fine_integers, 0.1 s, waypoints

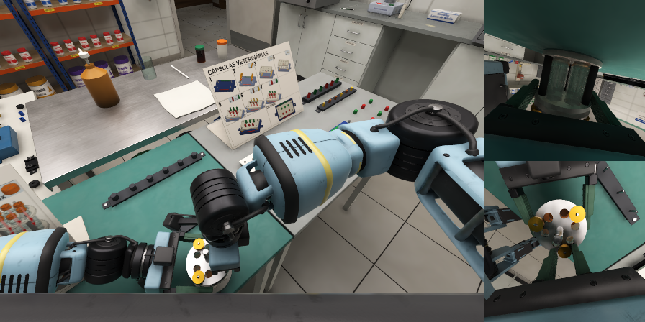R 276 34 102, 0 1 -100, 99 12 0, 28. L 272 75 61, 4 -97 -26, 100 4 1, 94. Base. Head 0 47. Camera 120 0 562, 68 0 -73, 0 -100 0
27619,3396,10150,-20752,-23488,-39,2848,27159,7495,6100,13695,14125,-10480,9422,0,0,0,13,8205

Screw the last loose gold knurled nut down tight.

27632,3401,10168,-21856,-22467,-44,48,27130,7566,6117,13693,14128,-10481,8423,-4,1,1,44,8196
